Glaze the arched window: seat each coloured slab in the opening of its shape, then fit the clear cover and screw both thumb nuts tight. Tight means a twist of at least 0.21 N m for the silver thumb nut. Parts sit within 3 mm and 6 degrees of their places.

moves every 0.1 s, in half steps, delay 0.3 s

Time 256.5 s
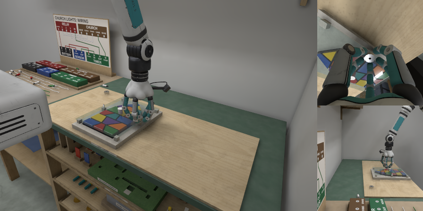C526 R487593415500600500425499434034t500475646i524492647m514520646r485520647l476492647e456443372

R502498498502518500500t500504500i494502499m497496500r503495499l506502499
R500498498500532500500t500499500i494502500m497496500r501499500l502500499
R500498496500550500500t500500499i499500499m499500500r501498499l502500499
R500500498500574500500t500506498i495502497m497497497r503495497l507501497
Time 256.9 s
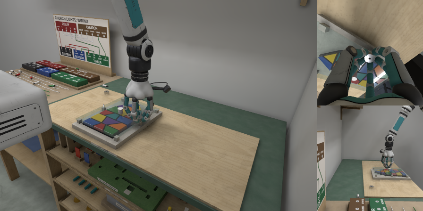C526 R487592415500600499420499439026t500479647i520494647m512517647r488517647l480494647e456443372

R500500498500594500500t500509496i490504494m494493494r507491494l512503494
R500498498500604500500t500510496i487505493m493490494r508488493l515504493
R500498498500608500500l514503493
R500498498500608500500m493491494
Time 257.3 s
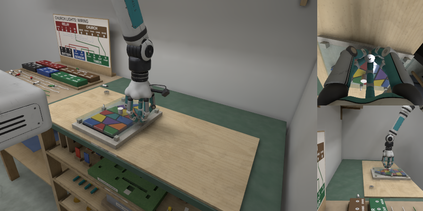C526 R487593415500600500404499473024t500480647i519493647m511515647r488517647l480494647e456443372

R500498496500606500500m492491494
R500498496500606500500l514502493
R500498498500606500500
R502498498500606500500
